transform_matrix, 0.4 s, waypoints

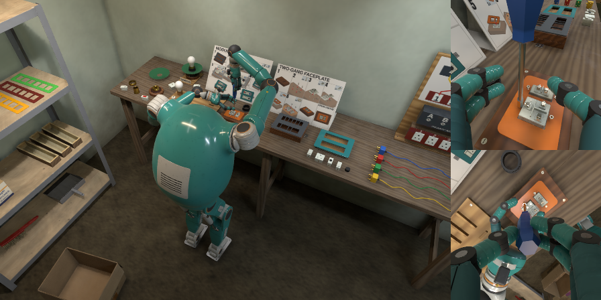R 500 62 1042, 2 -3 -100, -62 -79 1, 14, tips 0 -17 145, 12 13 146, -12 16 146. L 491 67 915, 37 -87 -33, -92 -39 -1, 49, tips 0 34 145, 12 -33 146, -12 -32 146. Base. Camera -874 -666 2171, 59 34 -73, 50 -87 0
right matrix: 0.786 -0.618 0.019 0.500 -0.617 -0.786 -0.029 0.062 0.033 0.011 -0.999 1.042; gripper: 0.014; thumb: 0.000 -0.017 0.145; index: 0.012 0.013 0.146; middle: -0.012 0.016 0.146
left matrix: 0.124 -0.920 0.371 0.491 -0.310 -0.392 -0.866 0.067 0.942 -0.007 -0.334 0.915; gripper: 0.049; thumb: 0.000 0.034 0.145; index: 0.012 -0.033 0.146; middle: -0.012 -0.032 0.146
base: 0.000 0.000 0.000

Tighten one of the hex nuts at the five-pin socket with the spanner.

right matrix: 0.785 -0.619 0.019 0.500 -0.618 -0.785 -0.029 0.061 0.033 0.011 -0.999 1.043; gripper: 0.000; thumb: 0.000 -0.006 0.141; index: 0.012 0.008 0.144; middle: -0.012 0.004 0.141
left matrix: 0.125 -0.920 0.371 0.491 -0.310 -0.392 -0.866 0.067 0.942 -0.007 -0.334 0.915; index: 0.012 -0.032 0.146
